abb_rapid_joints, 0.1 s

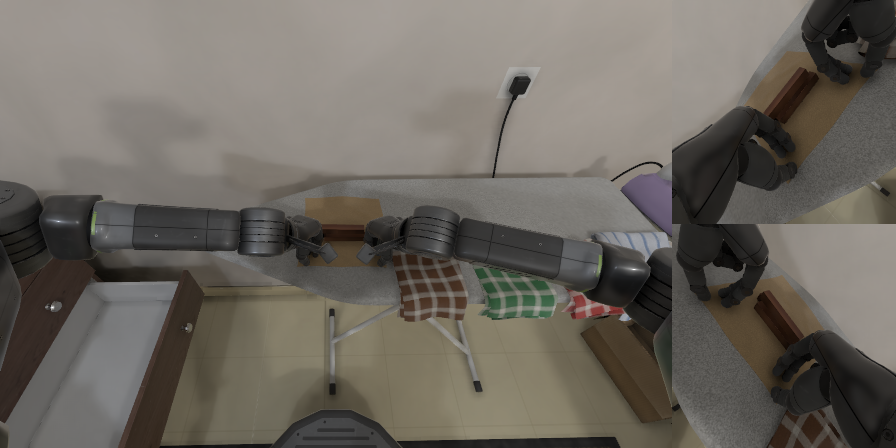R joints 62 42 -83 113 36 -64 57, 448 -92 894, 0 1 -100, 93 38 0, 12, tips 14 32 125, 24 58 125, 6 58 125, -10 40 66, -21 39 60. L joints 80 35 -105 111 37 -58 74, 449 58 894, 0 0 -100, -93 38 0, 11, tips 14 -32 125, 24 -58 125, 6 -58 125, -10 -40 66, -21 -39 60. Torso joints 346. Base. Head 0 49. Camera 73 0 1440, 65 0 -76, 0 -100 0
T_ROB_R: MoveAbsJ [61.8,41.6,-82.5,113.4,35.6,-64.2,56.6], vmax, fine, tool0;
T_ROB_R: g_MoveTo 11.5;
T_ROB_R: Set_thumb [14.3,31.7,124.5];
T_ROB_R: Set_index [24.1,58.2,125.4];
T_ROB_R: Set_middle [6.2,58.2,125.3];
T_ROB_R: Set_ring [-9.9,40.4,66.0];
T_ROB_R: Set_little [-21.5,39.3,59.6];
T_ROB_L: MoveAbsJ [80.4,34.7,-104.9,111.2,37.1,-58.0,73.5], vmax, fine, tool0;
T_ROB_L: g_MoveTo 11.0;
T_ROB_L: Set_thumb [14.4,-32.2,124.6];
T_ROB_L: Set_index [24.1,-58.3,125.4];
T_ROB_L: Set_middle [6.4,-58.0,125.3];
T_ROB_L: Set_ring [-9.6,-40.4,65.9];
T_ROB_L: Set_little [-21.5,-39.3,59.7];
Set_torso [346.1];
Set_base [0.0,0.0,0.0];
Set_head [0.0,48.7];

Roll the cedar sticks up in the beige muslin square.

T_ROB_R: MoveAbsJ [61.7,41.5,-82.6,113.2,35.5,-64.0,56.6], vmax, fine, tool0;
T_ROB_R: g_MoveTo 1.8;
T_ROB_R: Set_thumb [15.3,37.7,124.5];
T_ROB_R: Set_index [24.1,53.2,125.4];
T_ROB_R: Set_middle [6.1,53.2,125.3];
T_ROB_R: Set_ring [-9.9,40.7,66.0];
T_ROB_R: Set_little [-20.8,39.2,59.8];
T_ROB_L: MoveAbsJ [80.2,34.6,-105.0,111.0,36.8,-57.8,73.5], vmax, fine, tool0;
T_ROB_L: g_MoveTo 1.2;
T_ROB_L: Set_thumb [14.5,-37.5,124.5];
T_ROB_L: Set_index [24.1,-53.4,125.4];
T_ROB_L: Set_middle [6.4,-52.9,125.3];
T_ROB_L: Set_ring [-9.6,-40.6,65.9];
T_ROB_L: Set_little [-21.1,-39.2,59.6];
